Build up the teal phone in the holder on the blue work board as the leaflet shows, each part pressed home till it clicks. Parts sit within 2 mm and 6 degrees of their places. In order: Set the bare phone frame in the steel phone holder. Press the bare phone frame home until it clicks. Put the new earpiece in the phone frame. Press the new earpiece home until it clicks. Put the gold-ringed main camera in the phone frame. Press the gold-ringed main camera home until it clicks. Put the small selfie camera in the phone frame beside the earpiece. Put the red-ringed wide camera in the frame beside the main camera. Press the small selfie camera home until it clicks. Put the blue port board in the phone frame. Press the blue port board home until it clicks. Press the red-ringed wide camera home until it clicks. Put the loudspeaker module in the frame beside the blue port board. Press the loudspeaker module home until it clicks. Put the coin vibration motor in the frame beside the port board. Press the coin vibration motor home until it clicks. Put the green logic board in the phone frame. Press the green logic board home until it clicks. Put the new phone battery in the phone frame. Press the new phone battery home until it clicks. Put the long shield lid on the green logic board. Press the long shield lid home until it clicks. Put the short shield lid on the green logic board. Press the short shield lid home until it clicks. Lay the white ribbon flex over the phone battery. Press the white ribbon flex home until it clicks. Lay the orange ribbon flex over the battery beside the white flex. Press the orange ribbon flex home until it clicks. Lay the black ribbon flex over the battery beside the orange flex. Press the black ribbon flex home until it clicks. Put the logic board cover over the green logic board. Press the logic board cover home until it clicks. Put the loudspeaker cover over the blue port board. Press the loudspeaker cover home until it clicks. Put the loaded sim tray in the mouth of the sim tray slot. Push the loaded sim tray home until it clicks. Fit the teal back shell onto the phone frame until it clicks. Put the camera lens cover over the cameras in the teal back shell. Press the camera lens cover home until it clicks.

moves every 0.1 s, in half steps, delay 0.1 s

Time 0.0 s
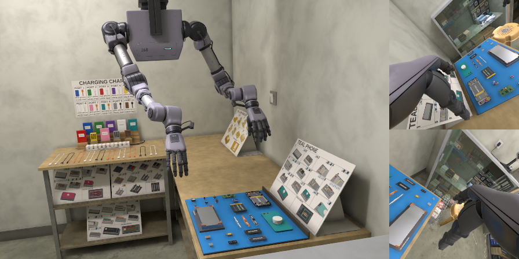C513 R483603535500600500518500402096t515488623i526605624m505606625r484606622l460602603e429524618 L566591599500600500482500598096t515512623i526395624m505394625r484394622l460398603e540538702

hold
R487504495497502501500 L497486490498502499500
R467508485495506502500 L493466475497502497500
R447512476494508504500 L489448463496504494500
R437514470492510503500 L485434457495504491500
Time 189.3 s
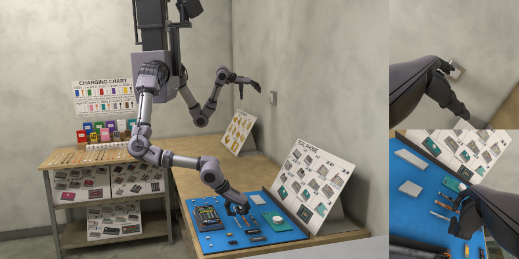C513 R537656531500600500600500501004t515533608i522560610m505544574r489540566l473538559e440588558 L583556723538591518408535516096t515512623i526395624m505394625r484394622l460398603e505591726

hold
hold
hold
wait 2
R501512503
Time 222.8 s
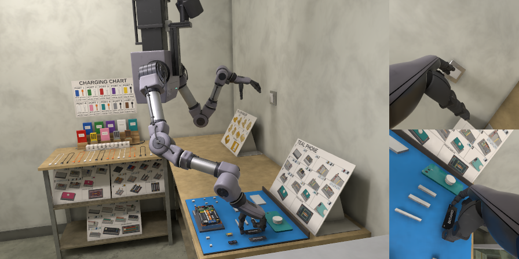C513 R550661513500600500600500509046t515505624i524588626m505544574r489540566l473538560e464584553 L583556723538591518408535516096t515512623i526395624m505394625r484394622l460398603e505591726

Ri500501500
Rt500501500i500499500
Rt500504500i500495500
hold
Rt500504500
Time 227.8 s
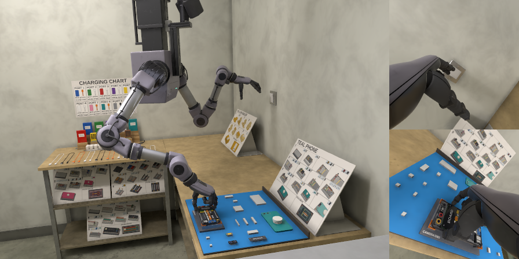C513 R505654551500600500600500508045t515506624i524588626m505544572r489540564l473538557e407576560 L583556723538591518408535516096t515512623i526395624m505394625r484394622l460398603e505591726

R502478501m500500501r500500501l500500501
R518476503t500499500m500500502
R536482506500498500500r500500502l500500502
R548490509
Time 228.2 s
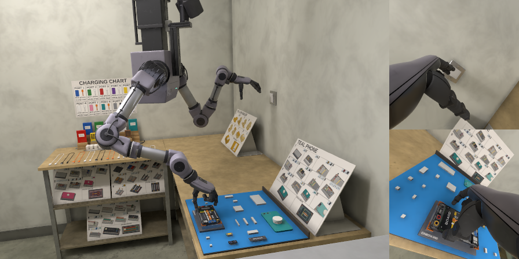C513 R508650551500600500600500508046t515505624i524588626m505544573r489540565l473538558e409576559 L583556723538591518408535516096t515512623i526395624m505394625r484394622l460398603e505591726

R546498508m500500501
R530502506
R514502503
hold
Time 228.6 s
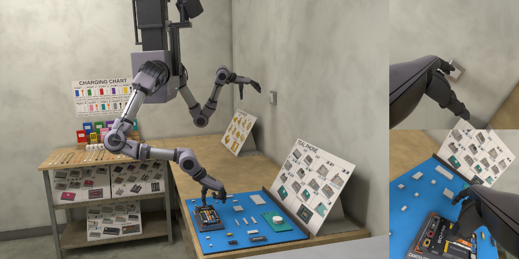C513 R516650553500600500600500509046t515505624i524588626m505544574r489540566l473538559e414582562 L583556723538591518408535516096t515512623i526395624m505394625r484394622l460398603e505591726

hold
hold
R500504500
R500510500501498498500
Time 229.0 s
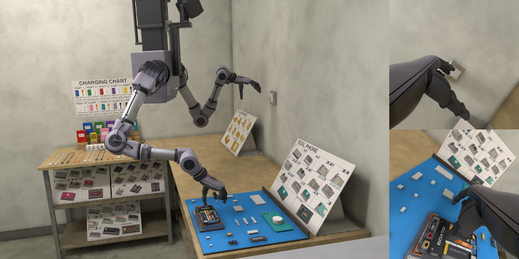C513 R516650553500600500600500509046t515505624i524588626m505544574r489540566l473538559e414582563 L583556723538591518408535516096t515512623i526395624m505394625r484394622l460398603e505591726

R502512501
R500512500500500500500
R497514501
R496514500
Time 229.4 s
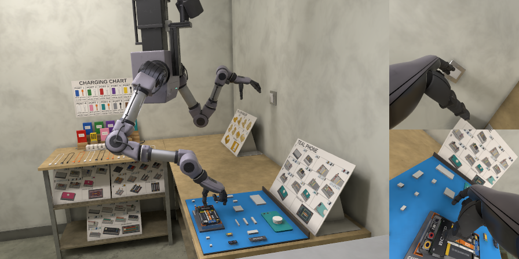C513 R516653553500600500600500509046t515505624i524588626m505544574r489540566l473538559e415583564 L583556723538591518408535516096t515512623i526395624m505394625r484394622l460398603e505591726

R493516501
R490520503
R488520502
hold
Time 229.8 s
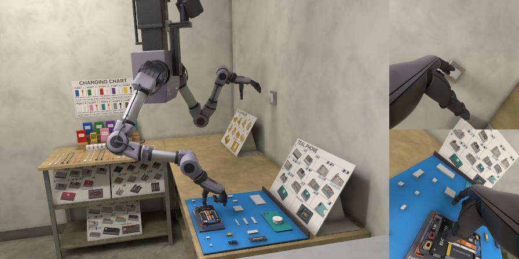C513 R516653553499600500600501509046t515505624i524588626m505544574r489540566l473538559e415583565 L583556723538591518408536516096t515512623i526395624m505394625r484394622l460398603e505591726

hold
R490518503t500499501
R490516503
R490508503
R490498503
R498488495
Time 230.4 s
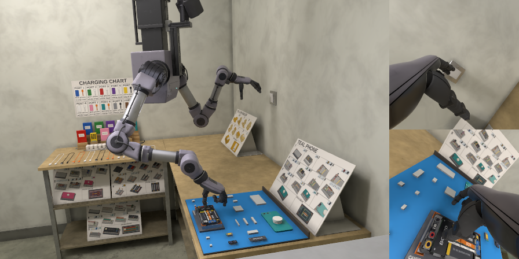C513 R515653553499600500600501509045t514506625i524588626m505544574r489540566l473538559e415583564 L583556723538591518408535516096t515512623i526395624m505394625r484394622l460398603e505591726

R509476482t501498500
R525474465
R533478455t500500499
R542484444
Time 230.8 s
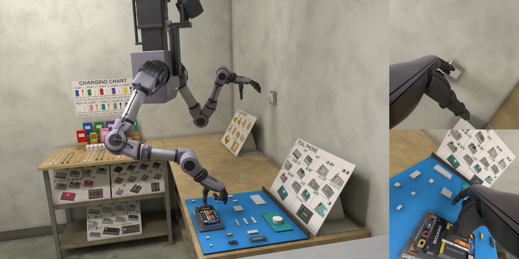C513 R518649548500600500600500509047t515504625i524588626m505544574r489540566l473538559e418580556 L583556723538591518408535516096t515512623i526395624m505394625r484394622l460398603e506591726

R549488433
R555490423
R559492418
R560498416
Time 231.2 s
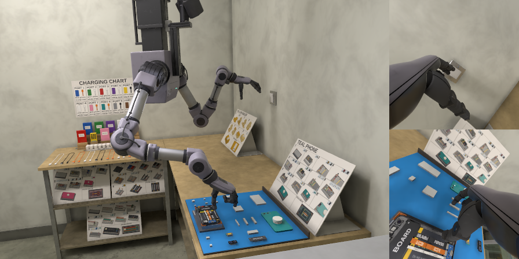C513 R529647533500600501600500509047t515504624i524588626m505544574r489540566l473538559e430579548 L583556723538591518408535516096t515512623i526395624m505394625r484394622l460398603e506591726

R559502418
R559506418
R558510420
R557516424
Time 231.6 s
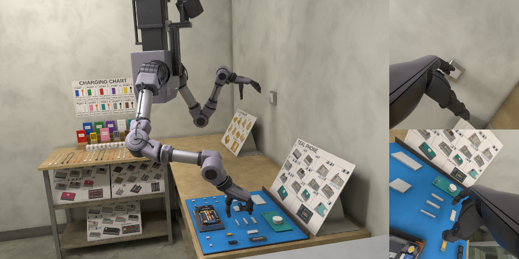C513 R541647515500600501600500509047t515504624i524588626m505544574r489540566l473538559e449580545 L583556723538591518408535516096t515512623i526395624m505394625r484394622l460398603e505591726

R549518431
R535522450
R526524463
R516524481
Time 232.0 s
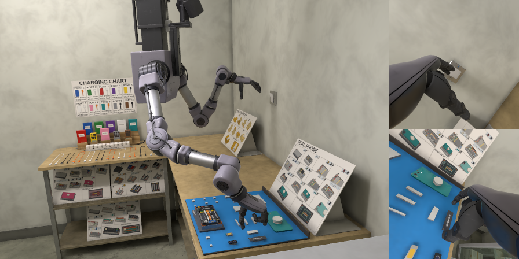C513 R550651502500600501600500509047t515504624i524588626m505544574r489540566l473538559e468578546 L583556723538591518408535516096t515512623i526395624m505394625r484394622l460398603e505591726

R508518490
R502510496
R501506498
hold
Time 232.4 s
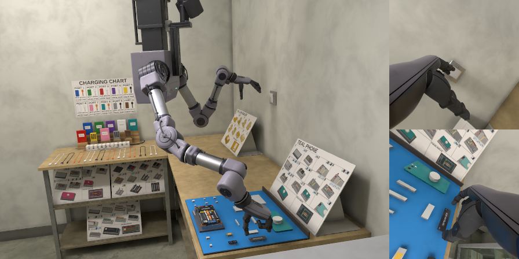C513 R552655500500600501600500509047t515504624i524588626m505544574r489540566l473538559e473577547 L583556723538591518408535516096t515512623i526395624m505394625r484394622l460398603e505591726

hold
hold
hold
hold
R498512504
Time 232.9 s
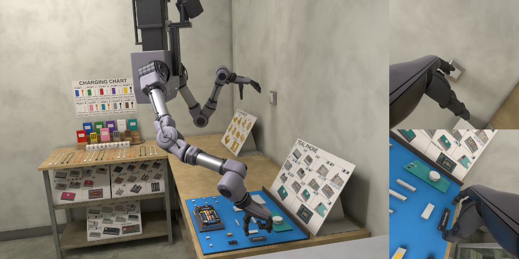C513 R552655500500600500600500509047t515504624i524588626m505544574r489540566l473538559e473577547 L583556723538591518408535516096t515512623i526395624m505394625r484394622l460398603e505591726

R498524506
R498528506
R499524502
R500516500
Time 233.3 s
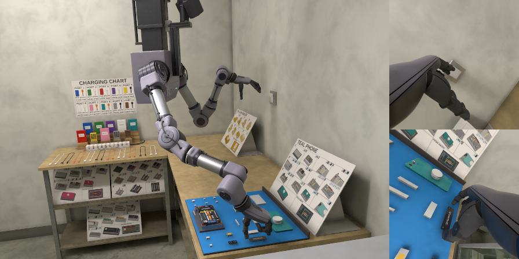C513 R552660501500600500600500509047t515504624i524588626m505544574r489540566l473538559e476577548 L583556723538591518408535516096t515512623i526395624m505394625r484394622l460398603e505591726

R500510500
hold
R500502500
Rt500503500i500498500
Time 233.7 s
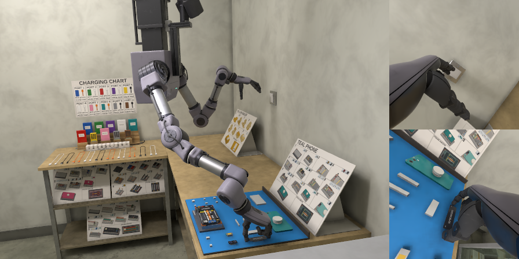C513 R552661501500600500600500509047t515504624i524588626m505544574r489540566l473538559e478577548 L583556723538591518408535516096t515512623i526395624m505394625r484394622l460398603e505591726

Rt500506500i500494500
hold
Rt500505500i500494500
Rt500500501i500499500
Rt500501500i500497500m500500499r500500499l500500499
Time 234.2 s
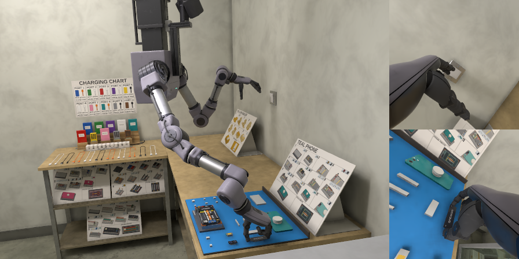C513 R552661501500600500600500509041t515509624i524585625m505544574r489540566l473538559e478577548 L583556723538591518408535516096t515512623i526395624m505394625r484394622l460398603e505591726

Rt500501500m500500498
R497494501r500500498l500500498
R495484502
R490472504t500502500i500498500m500500499
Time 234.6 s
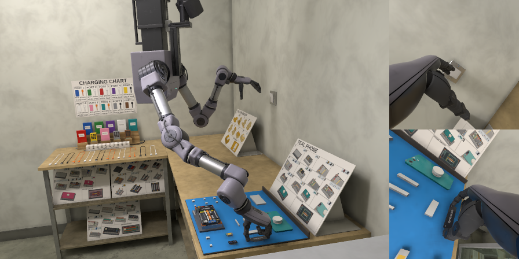C513 R552660501500600500600500509041t515508624i524584625m505544572r489540564l473538558e475578548 L583556723538591518408535516096t515512623i526395624m505394625r484394622l460398603e505591726

R481462510
R466458519
R450458527
R432464539
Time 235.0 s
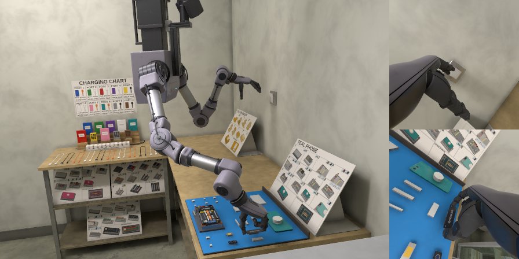C513 R546652504500600500600500509041t515508624i524584625m505544572r489540564l473538557e457579545 L583556723538591518408535516096t515512623i526395624m505394625r484394622l460398603e505591726

R418470547
R410480552
R407488555
R408500556
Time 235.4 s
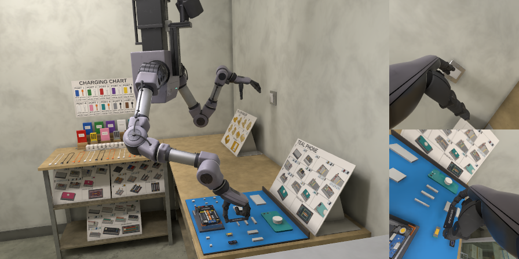C513 R529646514500600499600500509041t515508624i524584625m505544572r489540564l473538557e431570539 L583556723538591518408535516096t515512623i526395624m505394625r484394622l460398603e505591726

R417508551
R434516540
R449522529
R468522520
